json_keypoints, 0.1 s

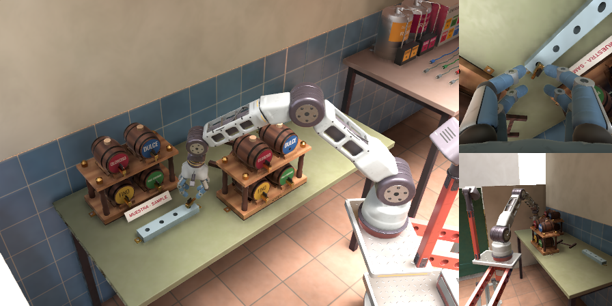R 975 -135 132, 11 -10 -99, 99 -10 12, 27, tips 19 -22 147, 18 22 146, -18 21 147, -18 -22 146. Base. Camera 925 1134 1329, -5 -78 -63, -100 6 0
{"arm": {"points": [961.6, -123.4, 250.4, 952.1, -132.7, 128.8, 998.8, -137.6, 134.7], "thumb": [18.6, -21.6, 147.0], "index": [18.4, 21.7, 146.4], "middle": [-18.4, 21.5, 146.5], "ring": [-18.4, -21.6, 146.5]}, "base": [0.0, 0.0, 0.000]}

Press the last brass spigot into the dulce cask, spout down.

{"arm": {"points": [971.9, -130.8, 237.4, 959.1, -132.3, 115.8, 1004.2, -145.3, 120.3], "index": [18.4, 22.0, 146.5], "middle": [-18.4, 21.2, 146.6], "ring": [-18.4, -21.3, 146.5]}}
